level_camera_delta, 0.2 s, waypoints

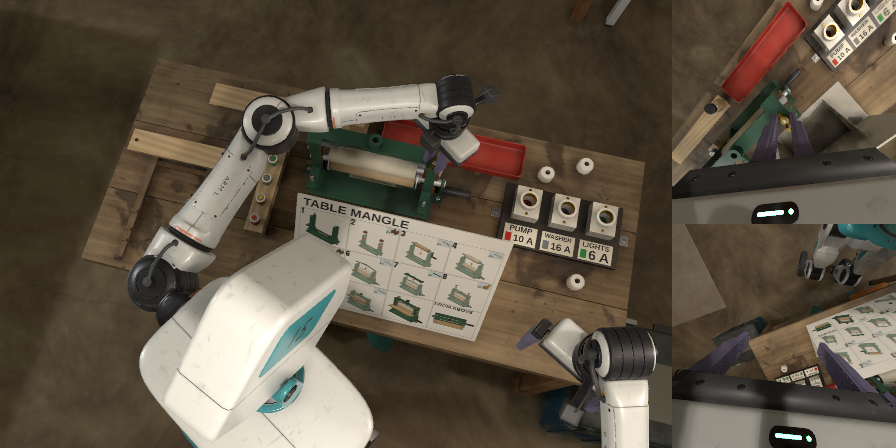R 326 1064 99, 0 100 0, -71 0 70, 128. L 165 1190 524, -1 100 2, 62 2 -79, 21. Base. Camera 2214, -3 95 31, 100 3 0

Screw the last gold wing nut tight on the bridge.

R499500500 L499501501500545500500 B500500500
